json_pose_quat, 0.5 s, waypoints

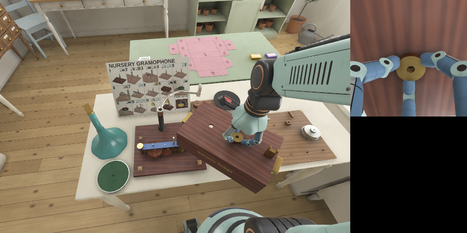R 271 -39 284, 0 0 -100, 19 -98 0, 30, tips 0 -21 145, 23 12 147, -19 12 145. Base. Head -8 54. Camera 43 200 759, 58 -8 -81, -14 -99 0
{"arm": {"position": [0.271, -0.039, 0.284], "rotation": [0.001, -0.995, -0.097, 0.002], "gripper": 0.030, "thumb": [0.000, -0.021, 0.145], "index": [0.023, 0.012, 0.147], "middle": [-0.019, 0.012, 0.145]}, "base": [0.000, 0.000, 0.000], "head": [-0.142, 0.943]}

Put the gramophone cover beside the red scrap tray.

{"arm": {"position": [0.325, -0.146, 0.209], "rotation": [-0.003, -0.988, 0.157, -0.001], "gripper": 0.016, "thumb": [0.001, 0.003, 0.132], "index": [-0.014, -0.006, 0.121], "middle": [0.010, -0.004, 0.126]}, "head": [-0.144, 0.943]}
